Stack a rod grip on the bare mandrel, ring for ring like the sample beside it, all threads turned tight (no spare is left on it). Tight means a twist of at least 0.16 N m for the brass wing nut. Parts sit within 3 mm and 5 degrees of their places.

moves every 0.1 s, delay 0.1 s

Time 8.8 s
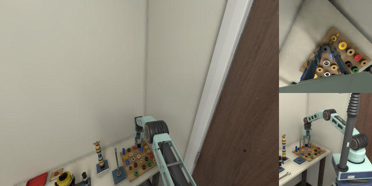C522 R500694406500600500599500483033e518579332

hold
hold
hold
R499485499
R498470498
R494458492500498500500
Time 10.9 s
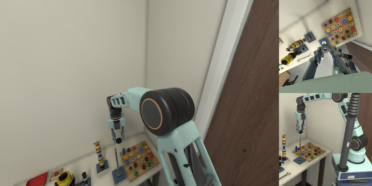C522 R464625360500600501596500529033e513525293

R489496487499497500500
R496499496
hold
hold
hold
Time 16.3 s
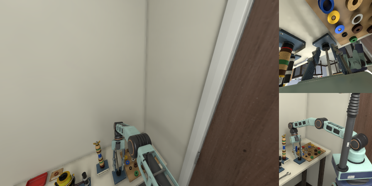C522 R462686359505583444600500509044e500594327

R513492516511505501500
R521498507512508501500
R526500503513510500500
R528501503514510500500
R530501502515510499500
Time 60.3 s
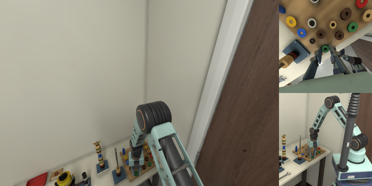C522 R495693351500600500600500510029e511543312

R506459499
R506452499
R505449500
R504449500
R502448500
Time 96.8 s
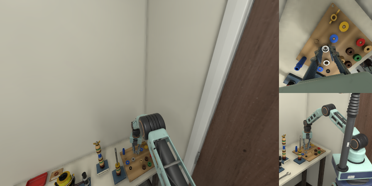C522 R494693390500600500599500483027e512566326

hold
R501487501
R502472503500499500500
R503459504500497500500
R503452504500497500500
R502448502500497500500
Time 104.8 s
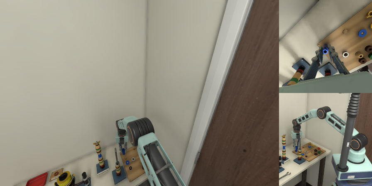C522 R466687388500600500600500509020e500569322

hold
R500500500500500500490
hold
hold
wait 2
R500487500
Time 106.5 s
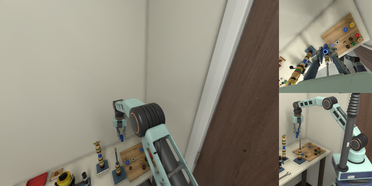C522 R465640384500600501600500509020e506542308

R496456477
R495463468
R495472460
R497483455
R498492452
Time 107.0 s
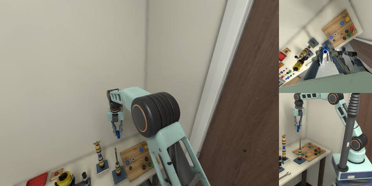C522 R463619367500600501600500509020e510526292

R499498458
R500501468
R500502484
hold
hold
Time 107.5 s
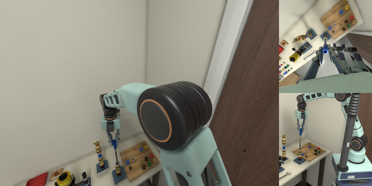C522 R463619351500600500600500509020e513520283

hold
R500500500500500500505
R500501500
R501503500
R501505500e496501499
R500505500
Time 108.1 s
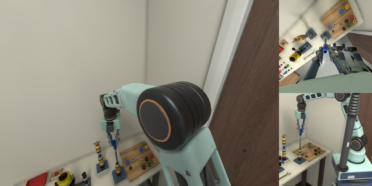C522 R463620351500600500600500509020e512520283

R499505500
hold
hold
hold
R500513500
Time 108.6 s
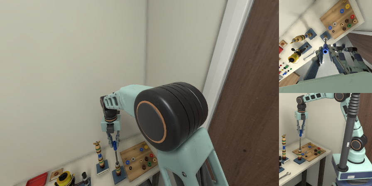C522 R463621351500600500600500509020e512521284

R500528500
R500541501
R500546501
R500549500
R499548500
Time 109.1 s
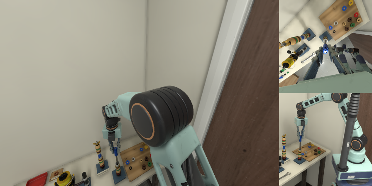C522 R463640351500600500600500509020e507526290

R499542500
R500534500
R500520500
R500508500500500500511
hold
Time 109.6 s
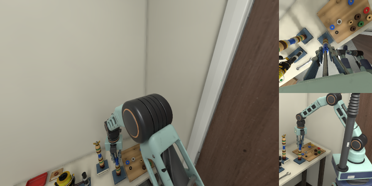C522 R463658351500600500600500509020e503532296

hold
hold
hold
hold
R499499514
R498498529
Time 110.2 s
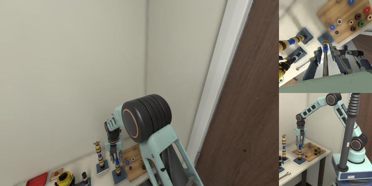C522 R463658351500600500600500509032e503532296

R501500542500502500500
R507503548500504500500
R518510546500508501500
R528517539501511501507
R534526527501512500500
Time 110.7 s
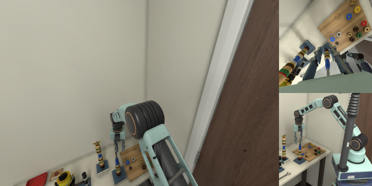C522 R468661374500600499600500500032e504544310

R536533516501512500500
R533538503501509500500
R528540492501506500500
R521536487
R514527488500501500500
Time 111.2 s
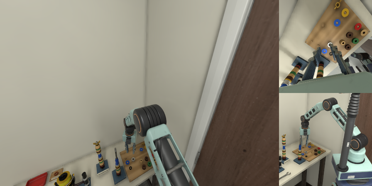C522 R485680377500600500599500484039e508551317

R507514492
hold
hold
hold
hold
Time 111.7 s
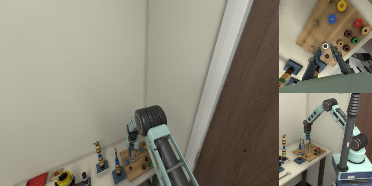C522 R488685375500600500599500483039e508551317

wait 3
R500507500
R500513500
R500517501
R500516501
R500512500
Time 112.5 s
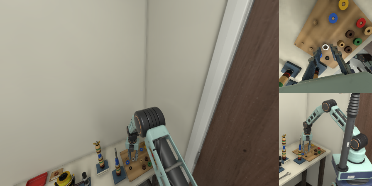C522 R488691375500600500599500483039e508556320

R500505500
hold
hold
R500500499500500500483
hold
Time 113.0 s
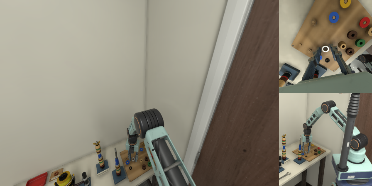C522 R488693375500600500599500483039e507556320

R500500500
hold
hold
hold
hold
R500500500500500500490
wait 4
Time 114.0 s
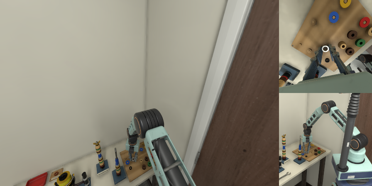C522 R488693375500600500599500483027e507556320

hold
hold
R502486501500499500500
R503471503500498500500
R504458504500498500500
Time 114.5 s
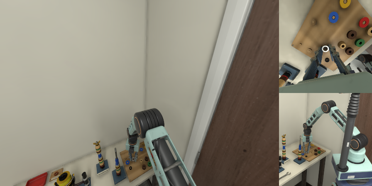C522 R489689375500600500599500485027e509552318

R504452504500497500500
R502447503500496500500
R501447502499496500500
R498448501499497499500
R495449500499497499500
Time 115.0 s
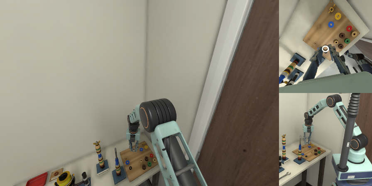C522 R490661377500600500600500491027e514538309

R491448498500496500500
R487451496500495500500
R480453493500495500500
R473458488499496500500
R468466481499496500500
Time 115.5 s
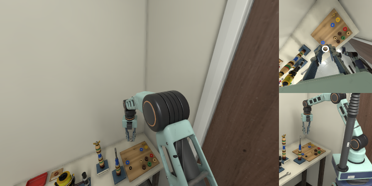C522 R482634374500600500600500499027e514529299

R466475473500495500500
R469484463500495500500
R474492458500495500500
R481498462500496500500
R487501471499497500500
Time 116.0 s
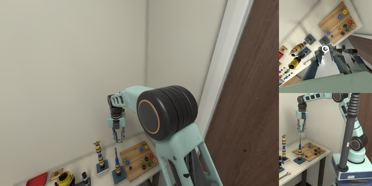C522 R465624357500600501600500508027e512522287

R493502485
R498501495
hold
hold
R500513501
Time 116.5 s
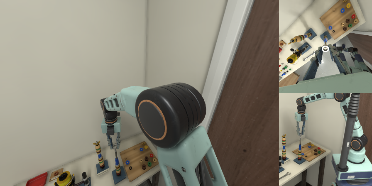C522 R463624351500600500600500510027e512521285

R500527501
R500539501
R500544500
R500541500
R500529500
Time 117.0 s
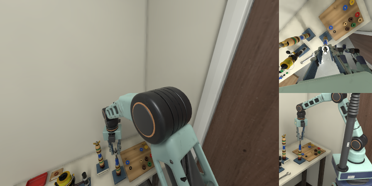C522 R463642351500600499600500510027e508527292

R500515500
R500504500
hold
hold
R500500500
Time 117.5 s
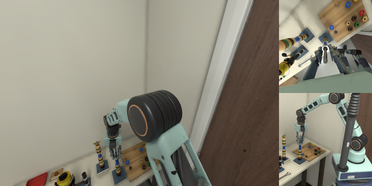C522 R463648351500600500600500510027e507528293

R500501500
R500503500
R500504500
R500505500
R500505500
hold
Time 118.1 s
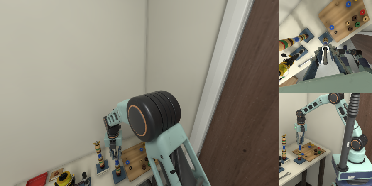C522 R463650351500600500600500510027e506529294

R500501500
hold
hold
R500502500
R500503500
R500504500
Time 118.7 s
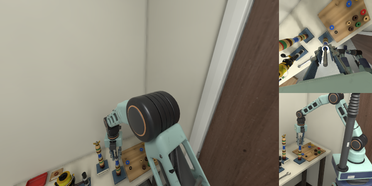C522 R463651351500600500600500510027e506529294

R500504500500500500511
hold
hold
hold
hold
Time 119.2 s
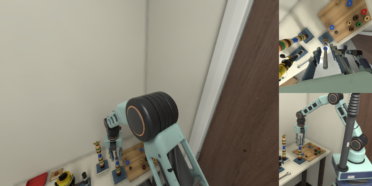C522 R463652351500600500600500510038e506529294

hold
R499499512
R498498525
R504501532
R512506533
R522513531501499500500
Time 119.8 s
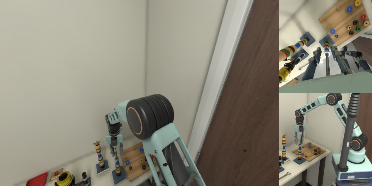C522 R463652359500600500600500510038e505533299

R530519528500498500500
R534521526500497500500
R536522526501497500500
R535522526501497500500
R535522526500496500500
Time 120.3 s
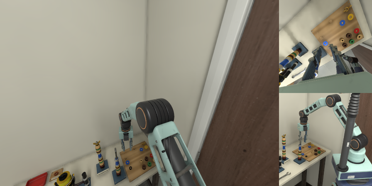C522 R481663376500600500599500514038e513543313

R535523527501495500500
R535522526501495500500
R534521525500494500500
R535522526500493500500
R535523527501493500500
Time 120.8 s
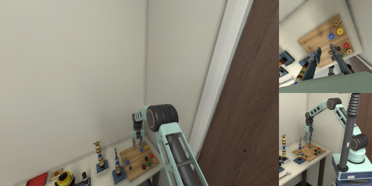C522 R499674389500600499597500523038e520552322

R534521526501493500500
R528517521501494500500
R521513515501495500500
R511507508
hold
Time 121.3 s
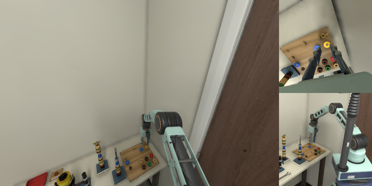C522 R515685401500600499594500535038e530566330

hold
hold
hold
hold
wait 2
R500506501
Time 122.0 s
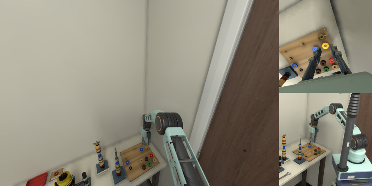C522 R516685402500600500594500535038e530566330

R500513501
R500517500
R500516500
R500511500
R500506500
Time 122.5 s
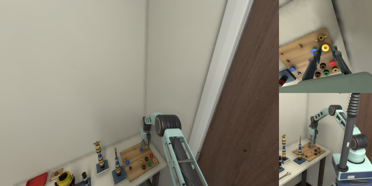C522 R516692402500600500594500535038e530571332

hold
hold
R500500500500500500486
hold
hold
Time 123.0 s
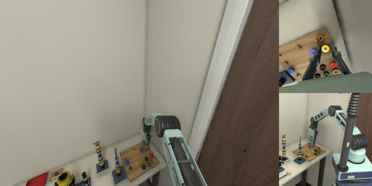C522 R516693402500600500594500535030e530571332

hold
hold
hold
R502487501500501500490
R503473502
R503460503500502500500
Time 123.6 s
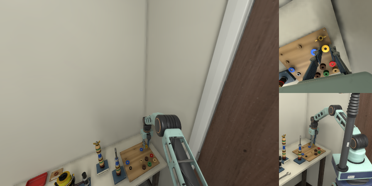C522 R516687402500600501594500534029e530567330

R502454502499502500500
R499450501499502500500
R496450500500503500500
R492451497500503500500
R488453494499503500500
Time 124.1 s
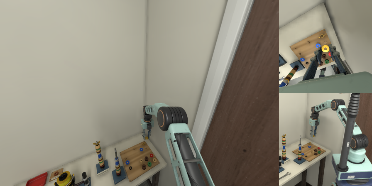C522 R515661403500600501596500530029e530553324

R483455491499503500500
R478457488499503500500
R472463484500504499500
R468468482500504499500
R464473479499503500500
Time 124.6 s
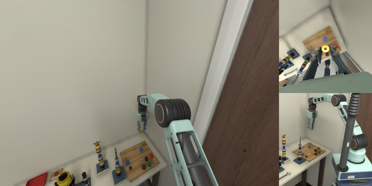C522 R502638396500600501597499523029e524541314

R463479477499503501500
R460483475500503501500
R461486472500503500500
R463489468499503500500
R466491465499503500500
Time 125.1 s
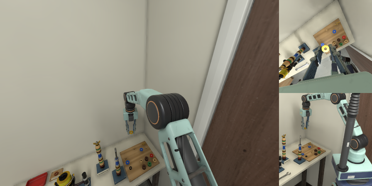C522 R481629381500600500599500517029e517533304

R469493462499503500500
R472495459500503500500
R475496457500503500500
R479497457499503500500
R484499464499502501500
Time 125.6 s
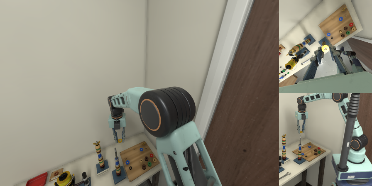C522 R466626359501600501599499511029e513524291

R489500472499502501500
R495500485
hold
hold
R500500500
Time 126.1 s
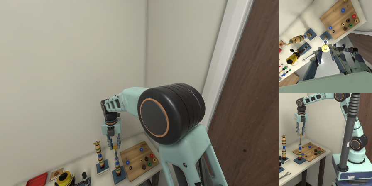C522 R463626351500600500600500509029e513522287

R500500500500500500506
R500501500
R500503500
R500505500
R500506500
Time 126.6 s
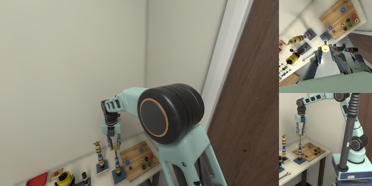C522 R463628351500600500600500509030e513522287

R500505500
R500503500
hold
hold
hold
R500511500
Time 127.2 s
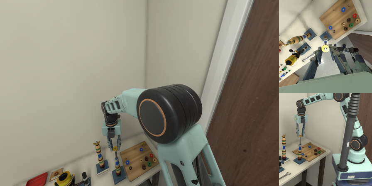C522 R463629351500600500600500509030e513522288

R500523500
R500533501
R500538501
R500536500
R500528500
